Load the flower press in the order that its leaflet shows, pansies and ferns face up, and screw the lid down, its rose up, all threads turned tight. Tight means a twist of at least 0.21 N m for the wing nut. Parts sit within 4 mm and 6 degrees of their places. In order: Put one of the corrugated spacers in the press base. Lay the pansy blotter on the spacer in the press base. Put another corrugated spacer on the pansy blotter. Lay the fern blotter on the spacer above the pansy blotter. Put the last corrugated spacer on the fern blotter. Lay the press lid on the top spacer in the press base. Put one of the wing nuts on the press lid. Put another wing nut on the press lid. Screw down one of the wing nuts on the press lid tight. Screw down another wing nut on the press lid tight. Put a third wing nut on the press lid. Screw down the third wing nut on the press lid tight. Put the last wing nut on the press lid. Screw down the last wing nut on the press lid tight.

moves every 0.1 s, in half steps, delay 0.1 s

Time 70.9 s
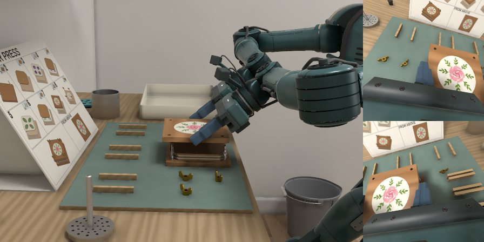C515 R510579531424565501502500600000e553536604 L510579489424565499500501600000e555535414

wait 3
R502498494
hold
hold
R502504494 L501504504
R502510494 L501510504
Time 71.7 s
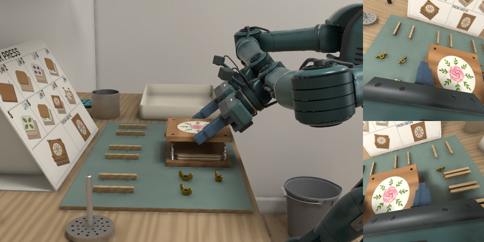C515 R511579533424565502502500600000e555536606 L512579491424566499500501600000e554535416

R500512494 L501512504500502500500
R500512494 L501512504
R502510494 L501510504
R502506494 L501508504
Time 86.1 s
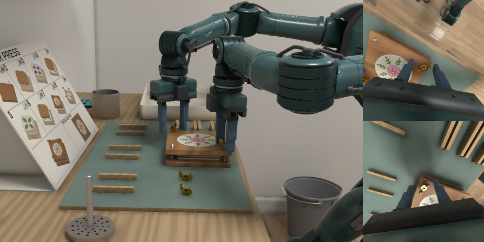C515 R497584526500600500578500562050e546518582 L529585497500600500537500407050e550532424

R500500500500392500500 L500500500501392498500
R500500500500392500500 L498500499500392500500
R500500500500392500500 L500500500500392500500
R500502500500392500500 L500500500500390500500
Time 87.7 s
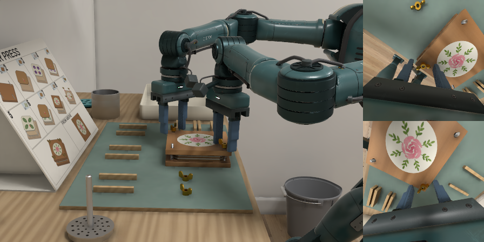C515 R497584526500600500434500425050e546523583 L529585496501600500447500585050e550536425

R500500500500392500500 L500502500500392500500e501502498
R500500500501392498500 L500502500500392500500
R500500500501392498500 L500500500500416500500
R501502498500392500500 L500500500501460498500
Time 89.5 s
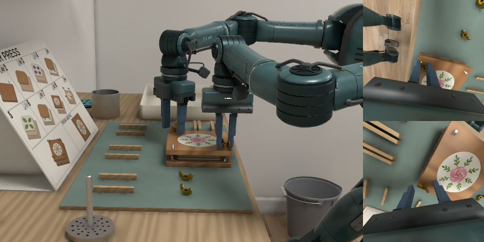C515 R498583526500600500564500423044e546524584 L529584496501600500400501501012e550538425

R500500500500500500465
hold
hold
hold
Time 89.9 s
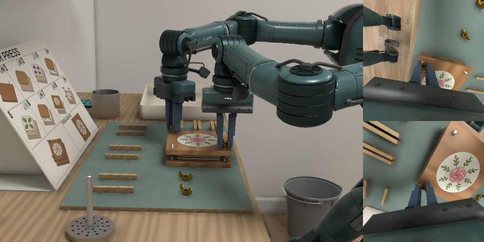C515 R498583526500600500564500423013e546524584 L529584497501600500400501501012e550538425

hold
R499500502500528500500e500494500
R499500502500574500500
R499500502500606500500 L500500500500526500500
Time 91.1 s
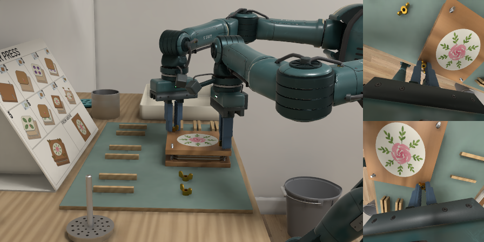C515 R497583526500600500405500469012e546523584 L529584496502600499493501600012e550536425

R501500498500614500500 L497500501500616500500
R501500498500616500500 L499500502502618501500
R501500498499618502500 L499500502503618499500
R501500498499618502500 L499500502501616498500
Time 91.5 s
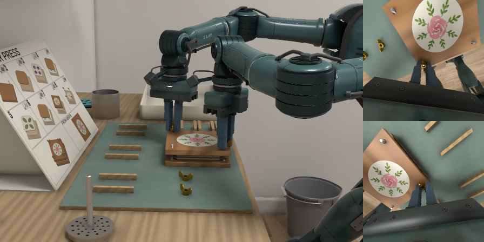C515 R497583526500600500422500563012e546521583 L529584496502600498580500559012e550534425

R500500500500616500500 L499500504501616498500
R498500499500616500500e501486496 L499500504501616498500
R500500500500616500500 L499500502501616498500
R500500500500616500500 L499500502501618498500
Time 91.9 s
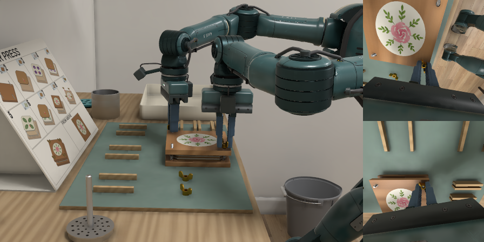C515 R497583526500600500489500599012e546519583 L528584496501600497599499486012e549533425

R500500500500616500500 L499500502501618498500
R500500500500616500500 L501500503501616498500
R500500500500616500500 L502500501501616498500
R502502501500618500500 L502500501501618498500
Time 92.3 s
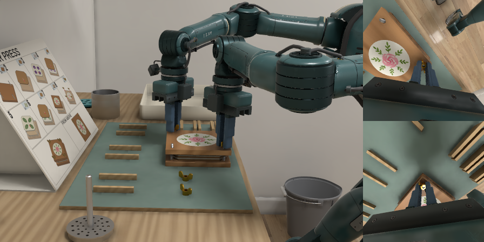C515 R497583526500600500570500571012e546518582 L528584497499600498551499414012e550532425

R502502501500616500500 L502500501501616498500
R500502500500616500500 L502500501499616497500
R500502500500616500500 L502502501499616497500
R500502500500590500500 L501502498499618497500
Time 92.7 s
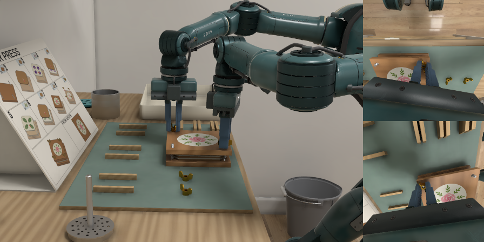C515 R497583526500600499600500490012e546517582 L528584497499600500465499406012e550531424

R500502500500544500500 L501500498499618497500
L501500498499588497500
L501500498498542499500
L501500498500512500500
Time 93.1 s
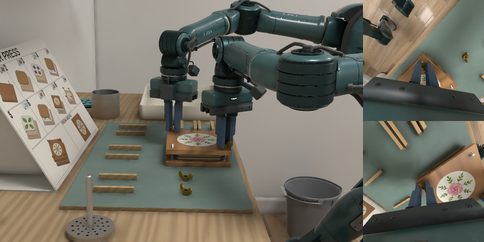C515 R497583526500600499592500461012e546516582 L529584497500600500411500453012e550531424

hold
hold
R500500500500500500538 L501500498498498499538
hold
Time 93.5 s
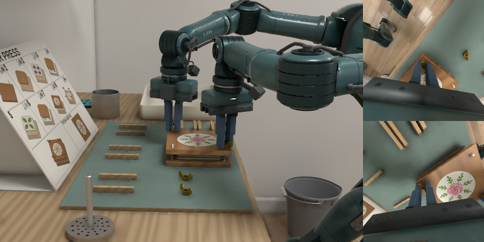C515 R497583526500600499592500461012e546516582 L529584497500600500410500456012e550531424

L500500500
hold
hold
hold
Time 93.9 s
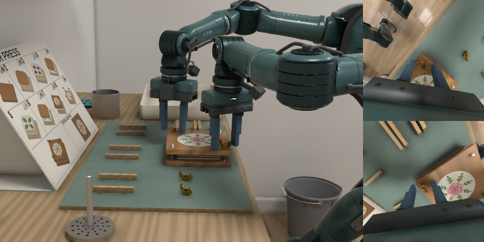C515 R497583526500600499592500461049e546516582 L529584497501600500411500455050e550531424

hold
hold
L500500500502476501500
L500500500502432501500
R500500500500474500500 L500500500501402498500
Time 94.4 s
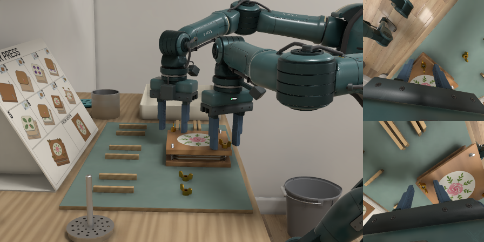C515 R497583526500600499592500461050e546516582 L529584497500600500414500449050e550531424

R500500500500430500500 L500500500501392498500e499498502
R499502502500402500500 L500500500500392500500
R499500502500394500500 L500500500500392500500
R500500500500392500500 L500500500501392498500
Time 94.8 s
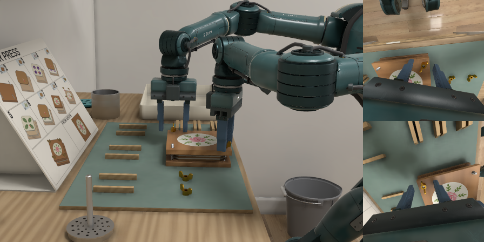C515 R497583526500600499600500505050e546517582 L529584497500600500476500403050e550531424

R501500498500392500500 L500500500501392498500
R500500500500392500500 L500502500500390500500
R500500500500392500500 L500502500500392500500
R500500500500392500500 L500500500500392500500
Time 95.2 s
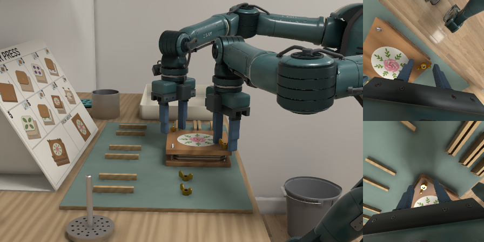C515 R497583526500600500556500583050e546519583 L529585497500600500564500423050e550533424

R500500500500392500500 L500498500500392500500
R500500500500392500500 L500500500501392498500e500500500
R500500500500392500500 L500500500501392498500
R500500500500392500500 L500500500500392500500
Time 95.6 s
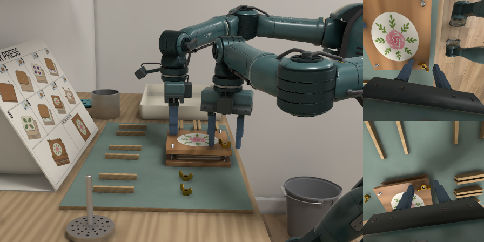C515 R497583526500600500486500599050e546520583 L529585497501600500599499485050e550533424

R500500500500392500500 L500500500500392500500
R500500500498392499500 L500500500500392500500
R500500500498392499500 L500500500500392500500
R500502500500392500500e499500497 L500500500500392500500
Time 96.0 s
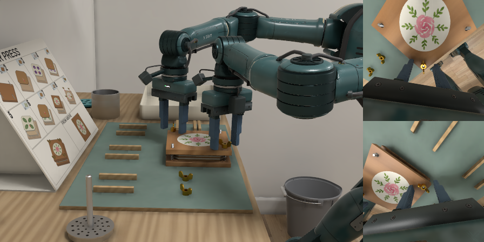C515 R498583526500600499418500557050e546522583 L529584497501600500578499563050e550534424

R500502500500392500500 L500500500500392500500e500502500
R500500500500392500500 L500500500501392498500
R500500500500390500500 L500500500501390498500
R500500500500392500500 L500502500500392500500
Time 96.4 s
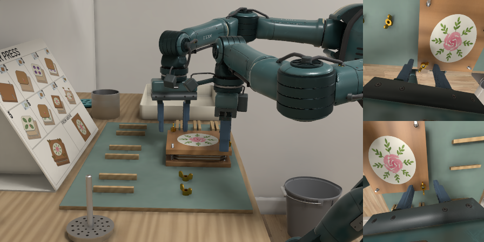C515 R497583526500600500403500477050e546522583 L529584497501600500506500600050e550535424

R500500500500392500500 L500500500498392499500
R500500500500392500500 L500500500500392500500
R500500500500392500500 L500500500500392500500
R500500500500390500500 L500500500501392498500e500500500
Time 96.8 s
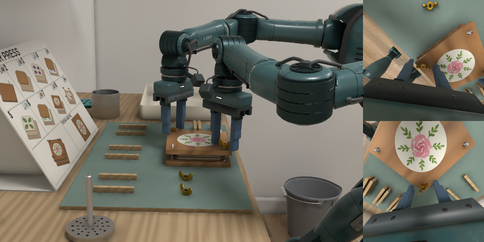C515 R498584526500600499451500413050e546523584 L529584497500600500430500572050e550537425

R500500500500390500500 L500500500501392498500
R500500500500392500500 L500500500500416500500
R500500500500392500500 L500500500500460500500
R500500500500418500500
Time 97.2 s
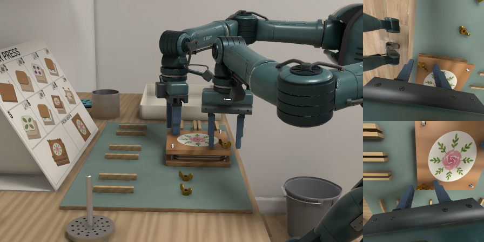C515 R497583526500600499532499405050e546524584 L529585497501600500400500504050e550538425

R500498500500462500500 L500498500
R500498500500490500500
hold
hold
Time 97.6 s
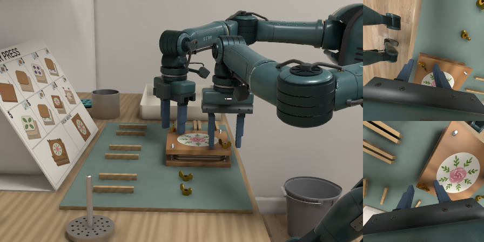C515 R498583526500600499565499424050e546524584 L529584497501600500400501500050e550538425

R500500500500500500460 L500500500500500500460
R500500500500500500460 L500500500500500500460
R500500500500500500460 L500500500500500500460
R500500500500500500460 L500500500500500500460
hold
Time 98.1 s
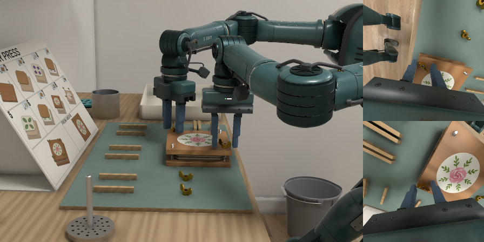C515 R498583526500600499565499424028e546524584 L529584497501600500400501500026e550538425

hold
hold
hold
R501500498500528500500
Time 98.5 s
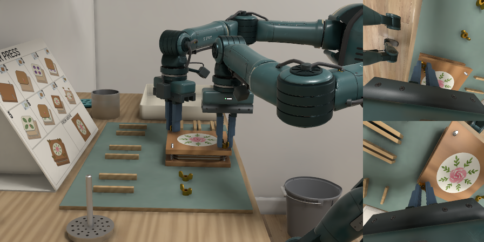C515 R497583526500600499565500424012e546524584 L529584497501600500400501500012e550538425

R501500498500574500500
R501500498500606500500 L500500500501526498500
R501500498500616500500e501488498 L500500500501574498500
R501500498500616500500 L500500500500606500500
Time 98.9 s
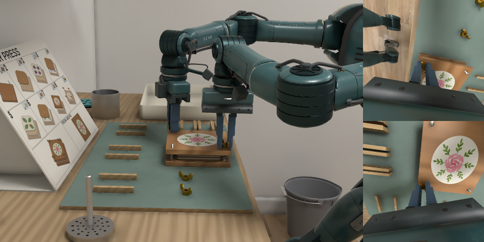C515 R497583526500600499522500402012e546524584 L529584497501600500400501508012e550538425

R501500498500618500500 L500500500500616500500
R501500498500618500500 L500500500501618498500
R501500496500616500500 L500500500501616498500
R499500496500616500500 L500500500500616500500
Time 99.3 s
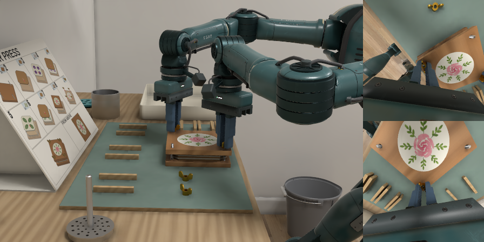C515 R497583526500600500438500422012e546522584 L529584496502600500440501580012e550536425

R499500496500618500500 L500500500500618500500
R501500498499616502500 L500500500501616498500
R501500498499616502500 L498500499501616498500
R501500498500618500500 L498500499501618498500
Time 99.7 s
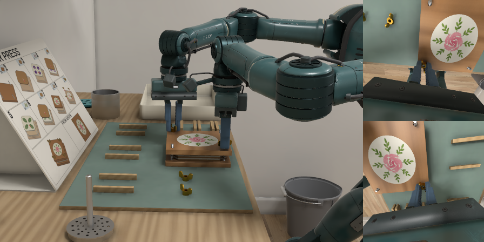C515 R497583526500600500400500499012e546522583 L529584496502600499525501597012e550535425

R501500498500618500500 L498500499500618500500
R500500500499616502500e500490500 L499500502500618500500
R500500500499618502500 L499500502501618498500
R500500500499618502500 L499500502501618498500
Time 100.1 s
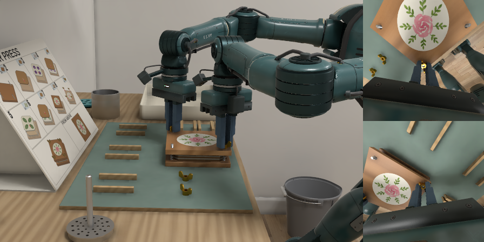C515 R497583526500600500437500577012e546521583 L529584496501600498591500541012e550534425

R500500500500618500500 L499500502501618498500
R500500500500618500500 L499500502501618498500
R500500500500618500500e499490496 L499500502501616498500
R500500500500616500500 L500500500501616498500
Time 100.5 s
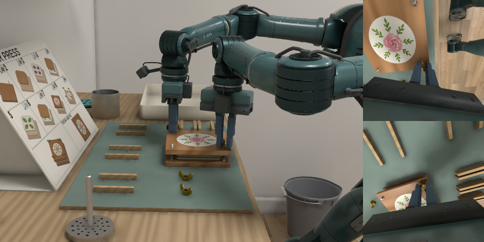C515 R497583526500600500522500598012e546520583 L528584496500600498589499454012e550533425

R500500500500616500500 L502500501501618498500
R500500500500616500500 L502500501501618498500
R502500501500618500500 L502500501501618498500
R502500501500618500500e503484499 L502500501501616498500
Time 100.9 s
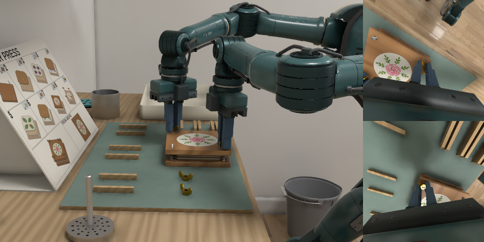C515 R497583526500600500589500545012e546518582 L528584496499600499520499402012e550532425

R500500500500616500500 L502500501501616498500
R500500500500590500500 L500500500501618498500
R500500500500542500500 L500500500501616498500
L500500500500590500500
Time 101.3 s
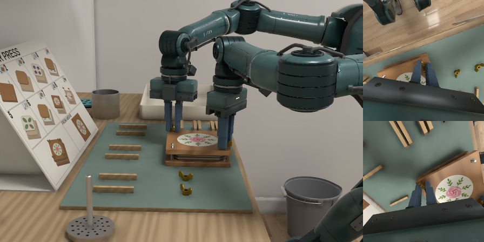C515 R497583526500600499594500465012e546515582 L529584497500600500436500423012e550531424

R500500500500502500500 L500500500500542500500
hold
hold
R500500500500500500538 L500500500500500500538
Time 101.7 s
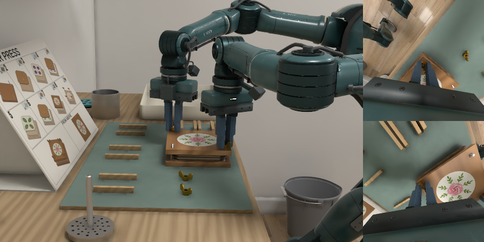C515 R497583526500600499592500461012e546515582 L529584497501600500411501455012e550531424

hold
hold
hold
hold
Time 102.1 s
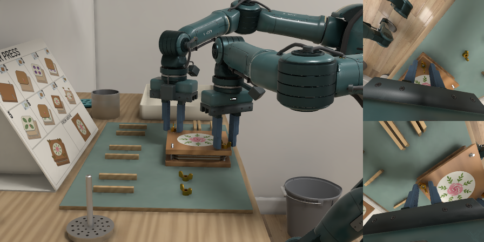C515 R497583526500600499592500461030e546515582 L529584497501600500411501455034e550531424

hold
hold
hold
L500500500500492500500
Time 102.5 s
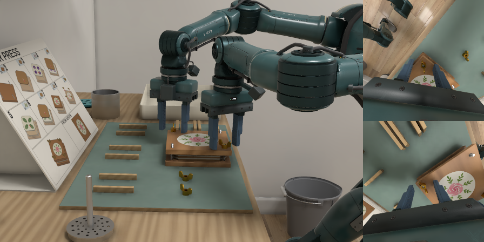C515 R497583526500600499592500461050e546515582 L529584497501600500411501455050e550531424

L500500500500454500500
R500500500500492500500 L500500500500414500500
R500500500500454500500 L500500500500396500500e499498502
R500500500500412500500 L500500500501392498500
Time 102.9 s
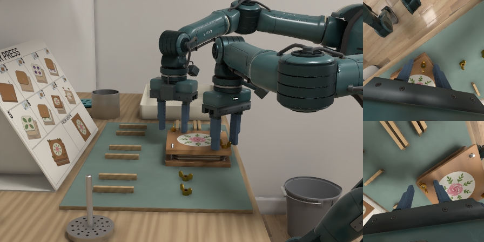C515 R497583526500600499593500463050e546515582 L529584497500600500431501427050e550532424

R500502500500394500500 L500500500501390498500
R500502500500392500500 L500502500501390498500
R500498500500392500500 L500502500500392500500
R500500500500392500500 L500500500500392500500
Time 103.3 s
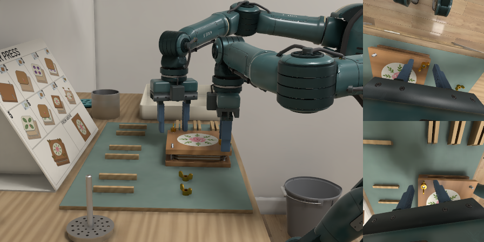C515 R497584526500600500594500535050e546517582 L529585497501600501507500400050e550532424

R500500500500392500500 L500500500500392500500
R500500500500392500500 L500500500501392498500e500500500
R500500500500390500500 L500500500501390498500
R500500500500392500500 L500498500500392500500
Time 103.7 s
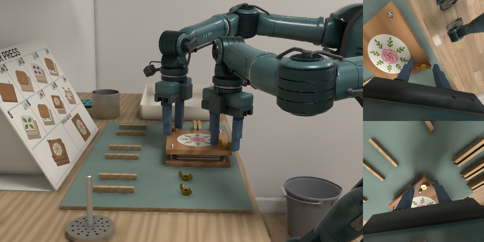C515 R497583526500600500527500596050e546519582 L529585497501600500584499446050e550533424

R500500500500392500500 L500500500500392500500
R500500500500392500500 L500500500500392500500
R500500500500392500500 L500500500500392500500
R500500500500390500500 L502500501500392500500
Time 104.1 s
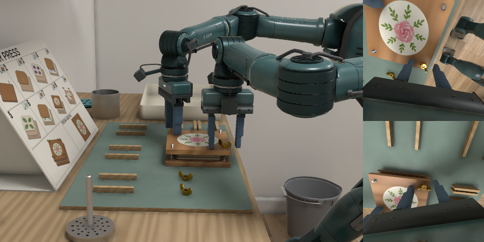C515 R497583526500600500457500590050e546520583 L528584497500600500599499516050e550534424

R500500500500392500500 L500500500501392498500
R500500500500392500500 L500500500501392498500e500500500
R500500500500392500500 L500500500500390500500
R500500500501392498500 L500500500500392500500
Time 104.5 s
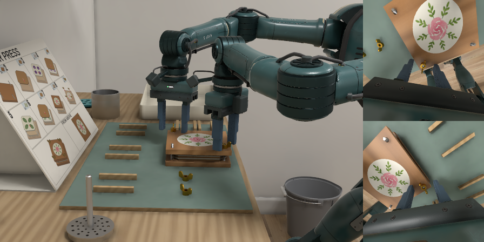C515 R497583526500600500404500528050e546522583 L529585497501600500554499584050e550535424

R500500500501390498500 L500500500500392500500
R501500498498392499500 L500500500500392500500
R500500500498392499500 L500500500501390498500
R500500500500392500500 L500500500501392498500
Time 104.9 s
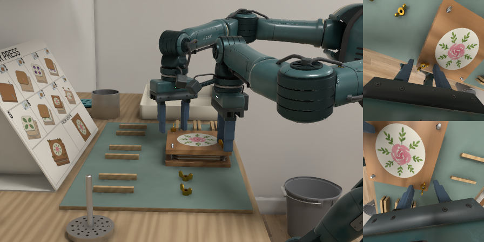C515 R498583526500600499415500448050e546523583 L529584497500600500475500597050e550536424

R500500500500392500500 L500502500498392499500
R500500500500392500500 L500502500498392499500
R500500500500392500500 L500500500500392500500
R500502500500392500500 L500500500500400500500e501500498
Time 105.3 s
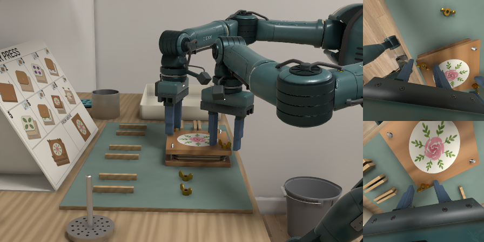C515 R497583526500600499481499402050e546524583 L529585497501600500411501546050e550538425

R500502500500392500500 L500500500500438500500
R500500500500398500500 L500498500500478500500
R500496500500436500500
R500494500 L500496500501500498500
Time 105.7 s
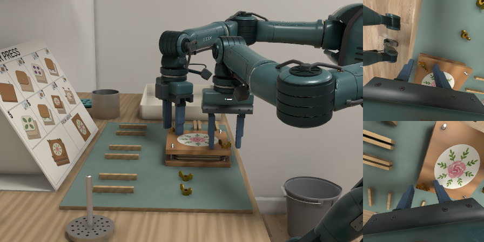C515 R498584526500600499558499418050e546525584 L529584497500600500400500500050e550538425

hold
hold
hold
R500500500500500500460 L500500500500502500460
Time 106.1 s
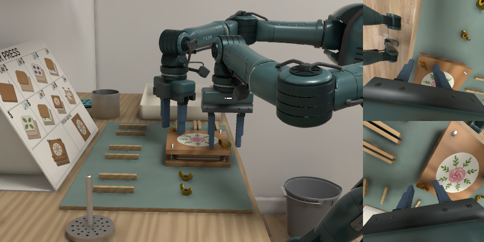C515 R498583526500600499565499424050e546524584 L529584497501600500400501499050e550538425

R500500500500500500460 L500500500500502500460
R500500500500500500460 L500500500500500500460
R500500500500500500460 L500500500500500500460
hold
